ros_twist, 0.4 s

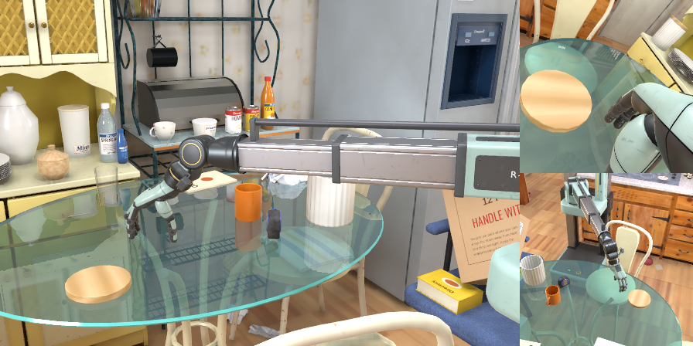R 724 571 95, 2 -1 -100, 67 74 1, 84, tips 15 -3 124, 21 96 126, 4 96 125, -13 96 121. Camera -319 911 592, 82 -49 -31, -51 -86 1

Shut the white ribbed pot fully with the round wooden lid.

twist: {linear: {x: -0.023, y: 0.207, z: -0.061}, angular: {x: 0.07, y: 0.08, z: -0.16}}
gripper: {position: 0.083}
thumb: {thumb_x: 0.000, thumb_y: 0.000, thumb_z: 0.000}
index: {index_x: 0.000, index_y: 0.000, index_z: 0.000}
middle: {middle_x: 0.000, middle_y: 0.000, middle_z: 0.000}
ring: {ring_x: 0.000, ring_y: 0.000, ring_z: 0.000}
